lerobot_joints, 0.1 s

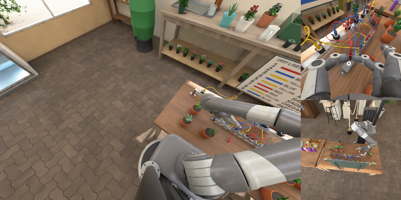R joints 47 63 65 133 106 -125 98, 537 -126 165, 39 -72 -57, -86 -51 5, 6, tips 0 -17 159, 30 95 176, 0 12 161, -30 95 176. Torso joints 746. Base. Head 35 61. Camera -6 194 858, 40 28 -87, 57 -82 0
{"j1.pos": 47.1, "j2.pos": 63.4, "j3.pos": 64.8, "j4.pos": 133.4, "j5.pos": 105.9, "j6.pos": -124.6, "j7.pos": 98.1, "grip.pos": 4, "thumb_x.pos": 0.0, "thumb_y.pos": -17.0, "thumb_z.pos": 158.6, "index_x.pos": 30.3, "index_y.pos": 94.7, "index_z.pos": 176.1, "middle_x.pos": 0.0, "middle_y.pos": 12.0, "middle_z.pos": 161.4, "ring_x.pos": -30.3, "ring_y.pos": 94.7, "ring_z.pos": 176.1, "t1.pos": 746.3, "forward.pos": 0.0, "left.pos": 0.0, "turn_left.pos": 0.0, "pan.pos": 35.1, "tilt.pos": 60.8}

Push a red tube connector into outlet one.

{"j1.pos": 45.7, "j2.pos": 68.1, "j3.pos": 59.9, "j4.pos": 132.0, "j5.pos": 100.3, "j6.pos": -124.8, "j7.pos": 100.2, "grip.pos": 0, "thumb_x.pos": 0.0, "thumb_y.pos": -1.5, "thumb_z.pos": 148.0, "index_x.pos": 30.3, "index_y.pos": 94.1, "index_z.pos": 176.5, "middle_x.pos": 0.0, "middle_y.pos": -13.0, "middle_z.pos": 143.4, "ring_x.pos": -30.3, "ring_y.pos": 93.8, "ring_z.pos": 176.0, "t1.pos": 746.8, "forward.pos": 0.0, "left.pos": 0.0, "turn_left.pos": 0.0, "pan.pos": 35.1, "tilt.pos": 60.8}
